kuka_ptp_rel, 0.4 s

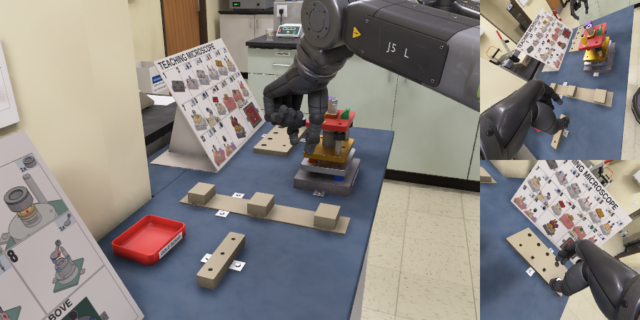R joints 113 58 -108 102 81 -54 34, 546 -256 134, -1 1 -100, 96 26 0, 40, tips 15 19 125, 24 74 126, 7 75 125, -10 40 66, -21 39 59. L joints 135 78 -115 114 110 -64 -11, 418 299 202, 0 0 -100, -71 71 0, 17, tips 15 -24 124, 15 -69 126, 6 -43 74, -10 -40 66, -21 -39 60. Torso joints 258. Base. Camera 265 906 439, 36 -84 -40, -92 -38 -2

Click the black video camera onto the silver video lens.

R: PTP_REL {A1 -7.04, A2 1.67, A3 -0.51, A4 -7.55, A5 0.26, A6 6.95, A7 -8.55}
R: GRIP(40.6)
L: PTP_REL {A1 -0.06, A2 0.04, A3 -0.03, A4 0.02, A5 -0.03, A6 0.05, A7 -0.03}
